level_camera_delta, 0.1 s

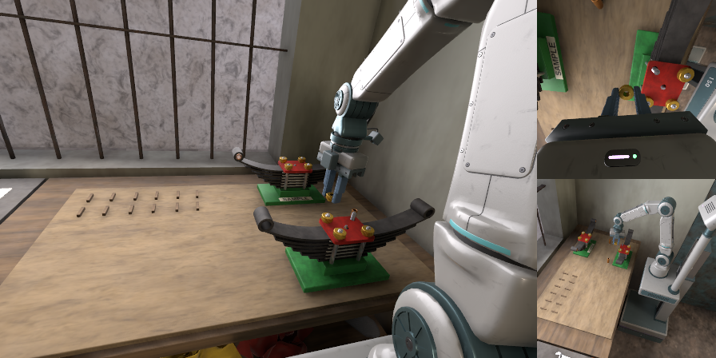R 189 293 549, 0 100 0, 46 0 -89, 26. Base. Camera 462, 5 44 90, 99 -11 0

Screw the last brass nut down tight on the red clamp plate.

R526474481500482500492 B500500500
